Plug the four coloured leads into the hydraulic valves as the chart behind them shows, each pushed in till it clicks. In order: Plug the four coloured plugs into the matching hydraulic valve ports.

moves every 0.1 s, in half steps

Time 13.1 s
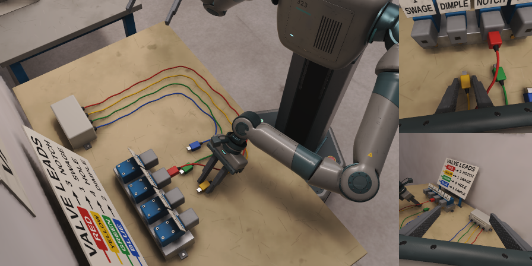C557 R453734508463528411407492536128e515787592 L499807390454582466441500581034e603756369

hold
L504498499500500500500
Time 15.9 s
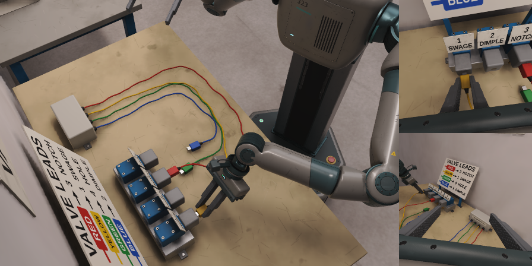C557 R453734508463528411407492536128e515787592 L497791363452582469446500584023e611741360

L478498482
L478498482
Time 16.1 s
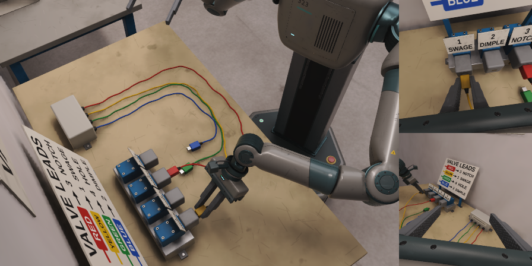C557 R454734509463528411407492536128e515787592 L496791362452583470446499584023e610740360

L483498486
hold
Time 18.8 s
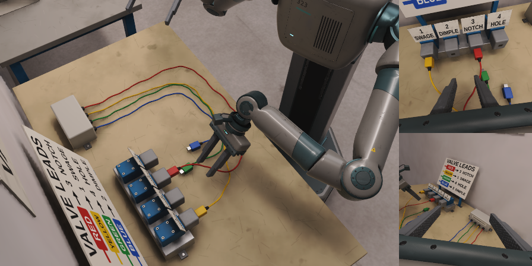C557 R453734508463528411407492536128e515787592 L500787399451582471449500586046e598745366

L501512634
L500512632500504500500e424520555
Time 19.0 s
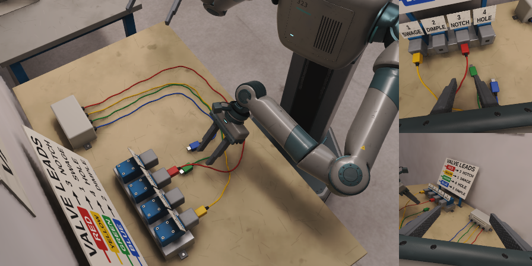C557 R453734508463528411407492536128e515787592 L499788410451582471450500587046e592747370

L500512629500504500500e419492549
L501510611500504500500e424466537
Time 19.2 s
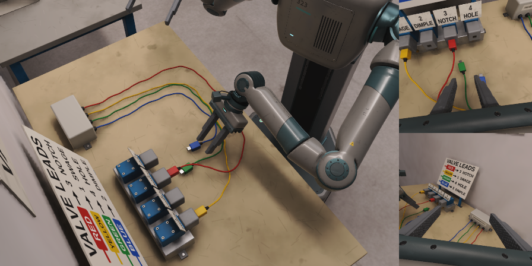C557 R453734508463528411407492536128e515787592 L499789418450582472451500587046e585748375

L503508588500504500500e435456528
L503506554e457468517
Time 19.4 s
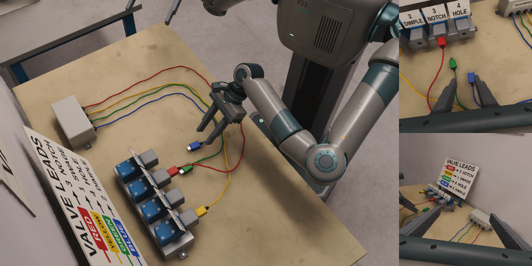C557 R453734508463528411407492536128e515787592 L499790429450582472452500588046e579744378

hold
hold
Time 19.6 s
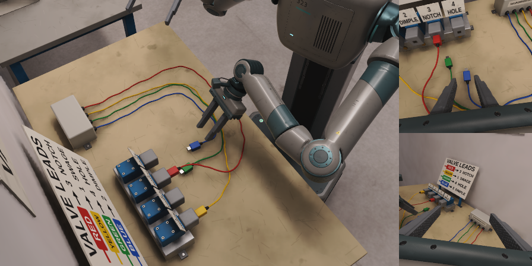C557 R453734508463528411407492536128e515787592 L499791432450582472452500588046e577743379

L503498503
hold
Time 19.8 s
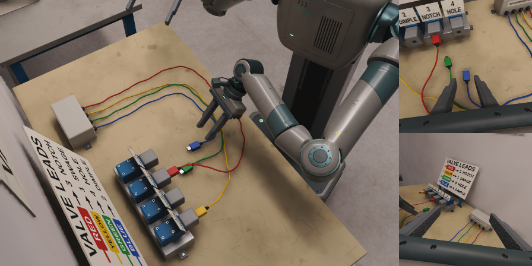C557 R453734508464528411407492536128e515787592 L499791432450582473452500588046e577742379

hold
L493514495
L482530491500502500500
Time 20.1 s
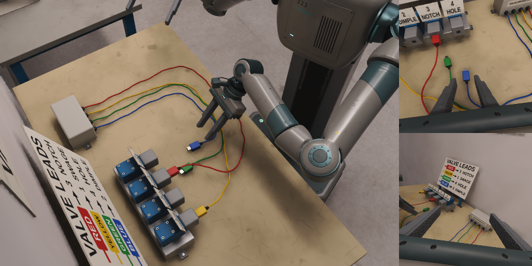C557 R453734508463528411407492536128e515787592 L499791432450582473452500588046e577742379

L472548484500504500500
L466556484
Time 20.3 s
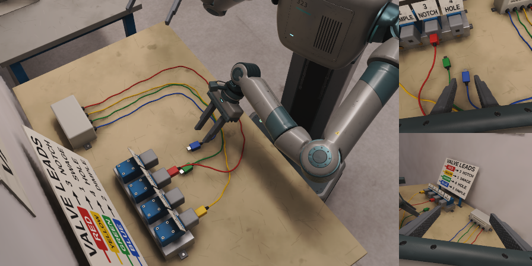C557 R453734508463528411407492536128e515787592 L496795431450582473453500588046e577744379

L472554484500504500500
L478548489
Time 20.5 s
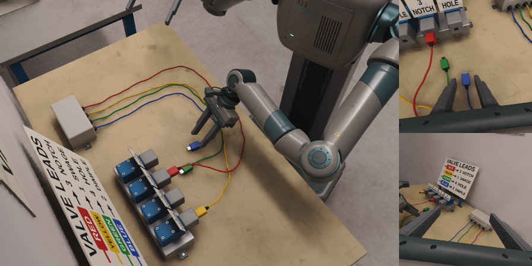C557 R453734508463528411407492536128e515787592 L493800430450582474454500589046e578746379

L488540492
L493536495
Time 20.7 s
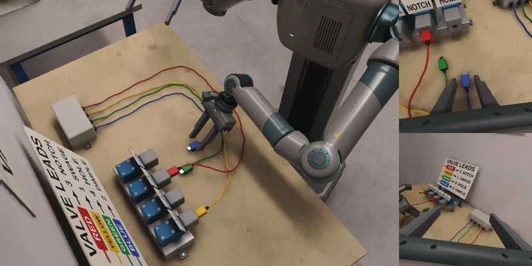C557 R453734508463528411407492536128e515787592 L492804429450583474454500589046e578748380

L499524498
L500512500
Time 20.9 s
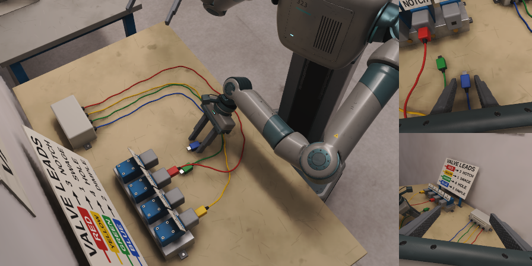C557 R453734508463528411407492536128e515787592 L491806429450582474454500589046e579749380

hold
L501498502501500502460
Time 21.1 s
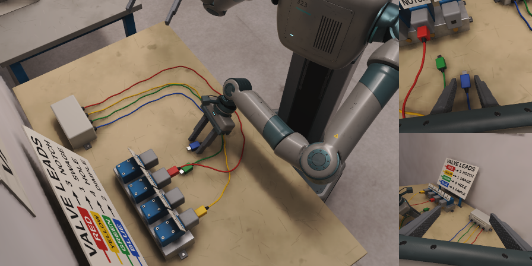C557 R453734508464528411407492536128e515787592 L491807429450582474454500589046e579750380

L503498500501500502460
L503498500500500500460
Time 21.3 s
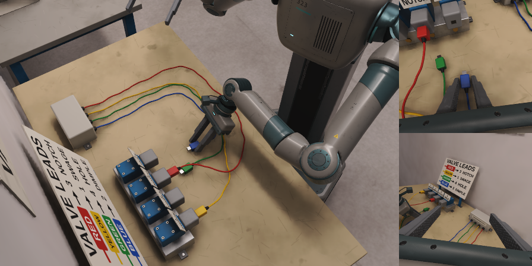C557 R453734508464528411407492536128e515787592 L491807429450582474454500589031e579750380

L503498500500500500477
L503494500
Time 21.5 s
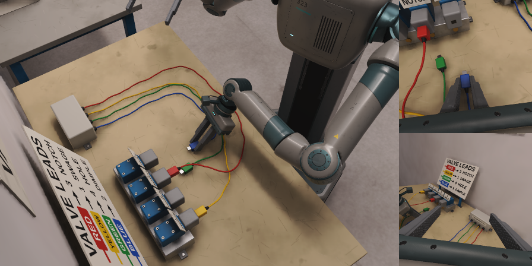C557 R453734508464528411407492536128e515787592 L491807429450582474454500589023e579750380

L503474500e493480495
L502448499
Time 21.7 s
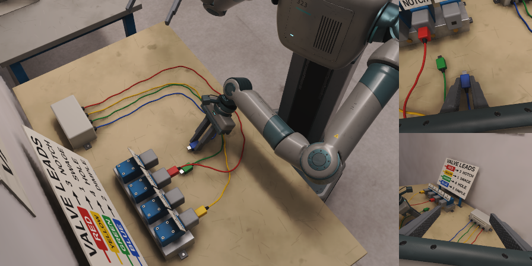C557 R453734508464528411407492536128e515787592 L491806429450582474454500589023e579749380

L500416497
L502398490
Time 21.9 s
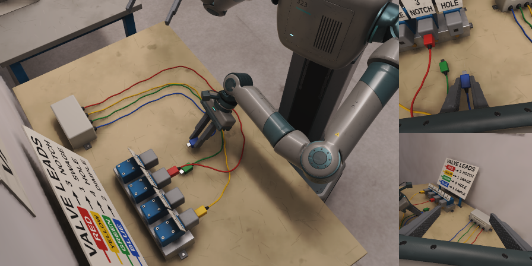C557 R453734508464528411407492536128e515787592 L491798428449582474454500589023e578746379

L504404461500498500500
L507424424500496500500
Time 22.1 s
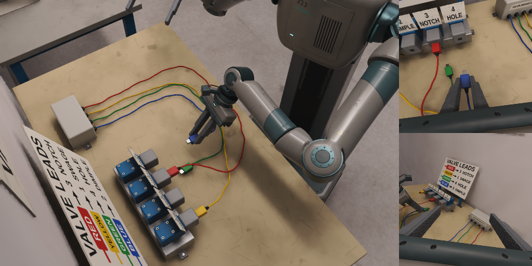C557 R453734508464528411407492536128e515787592 L491790425450582474454500589023e578741377

L508454393500492500500
L508476374500490500500e564470445
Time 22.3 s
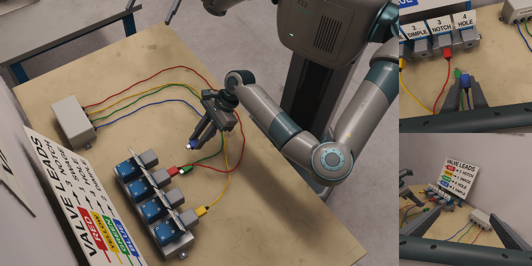C557 R453734508464528411407492536128e515787592 L492787416450583473452500588023e581737373

L508492369500490500500e566474448
L509496366498490501500
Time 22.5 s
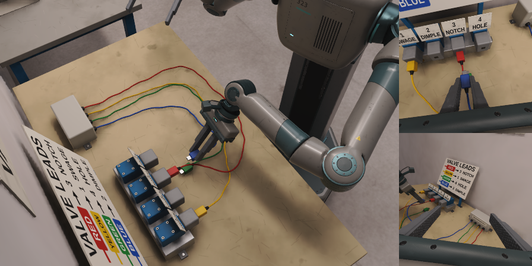C557 R453734508464528411407492536128e515787592 L492787405451583472450500586023e587735369

L507500367498490501500
L507504373498492501500
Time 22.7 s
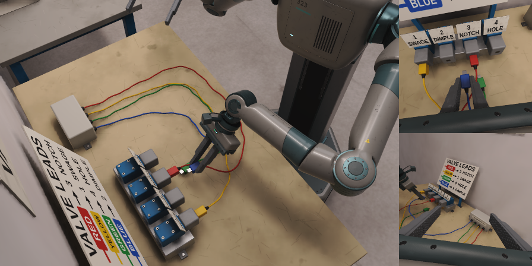C557 R453734508464528411407492536128e515787592 L493787394452582470447500585023e592734365

L500518399498494501500
L495530431
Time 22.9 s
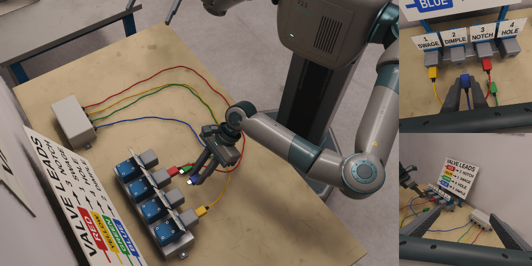C557 R453734508463528411407492536128e515787592 L493788388452582470446500584023e597733363

L494528464
L497516484
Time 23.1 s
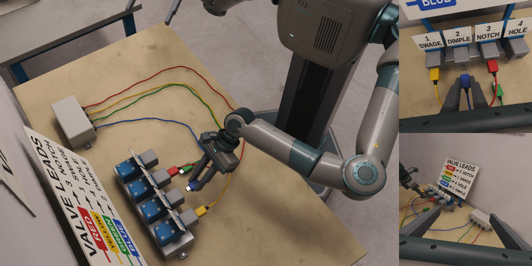C557 R453734508463528411407492536128e515787592 L492791383452582469446500584023e598735363

hold
hold
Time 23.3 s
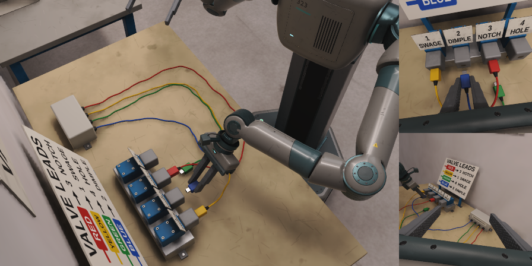C557 R453734508464528411407492536128e515787592 L492792383452582469446500584023e598735363

hold
hold
L495498497
